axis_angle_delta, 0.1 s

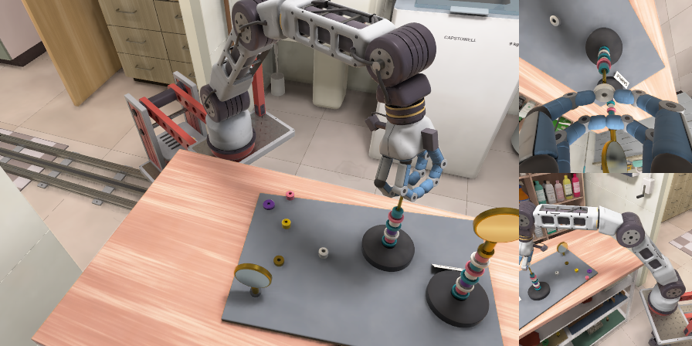R 1029 -69 1067, 34 -3 -94, 10 100 1, 23, tips 18 -20 132, 18 19 131, -18 6 127, -18 -6 127. Base. Camera 1229 -546 1607, -57 41 -71, 64 76 -7

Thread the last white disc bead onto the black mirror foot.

position: 0.0 0.0 -1.8; gripper: 0.7; thumb: 0.0 0.9 -0.6; index: 0.0 -1.6 -0.8; middle: 0.0 -0.4 -0.2; ring: 0.0 0.4 -0.2
base: 0.0 0.0 0.0
